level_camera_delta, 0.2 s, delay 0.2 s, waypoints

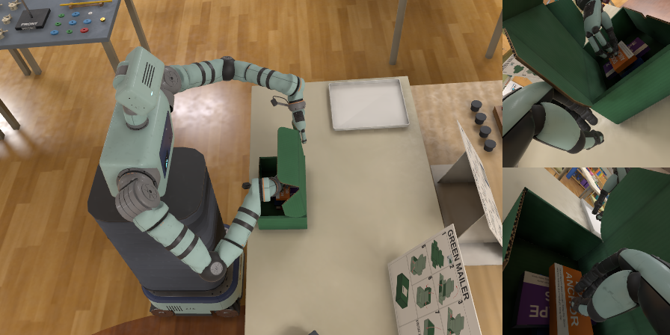R -42 1452 964, 10 98 14, 60 -17 78, 6, tips 12 31 104, 18 50 105, 3 50 105. L 31 1411 1149, 4 99 -13, -21 13 97, 8, tips 13 -29 105, 17 -50 105, 3 -49 105. Base. Camera 1519, -9 80 59, 99 11 0

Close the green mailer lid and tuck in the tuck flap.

R500509500500500500510t501491502i500500500m500500501 L473491484500500502501t500500500i500500499m500500500 B500500500
